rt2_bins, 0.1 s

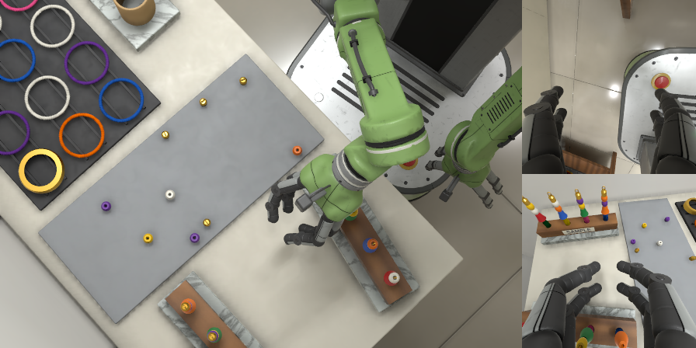R 479 7 910, 61 -19 -77, -30 -95 0, 23, tips 18 -19 147, 18 19 147, -18 19 147, -18 -20 147. L 139 240 393, -2 20 -98, 0 -98 -20, 126, tips 18 74 147, 18 -74 147, -18 -74 147, -18 74 147. Base. Camera 589 38 2146, -11 -9 -99, -59 81 0

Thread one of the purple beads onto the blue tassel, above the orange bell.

0 143 113 123 127 128 123 209 128 128 128 128 128 128 128 128 128 128 128 128 128 128 128 128 128 128 0 128 128 128 128 128 128 128 128 128 128 128 128 128 128 128
